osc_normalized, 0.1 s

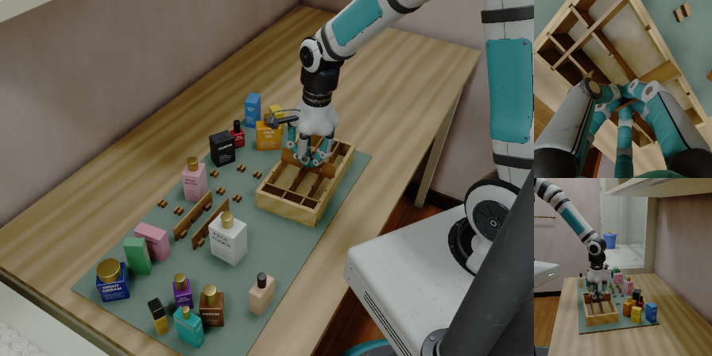R 470 110 847, -6 7 -100, 59 -80 -10, 12, tips 0 -10 145, 10 -3 146, 8 14 147, -6 14 147, -10 -2 147. Base. Camera -215 538 1545, 66 -31 -69, -42 -91 1

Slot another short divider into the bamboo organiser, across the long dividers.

[0.002, 0.001, -0.011, -0.008, 0.009, 0.001, 1.00, 0.000, 0.000, 0.000, 0.000, 0.000, 0.000, 0.000, 0.000, 0.000, 0.000, 0.000, 0.000, 0.000, 0.000, 0.000, 0.000, 0.000, 0.000]
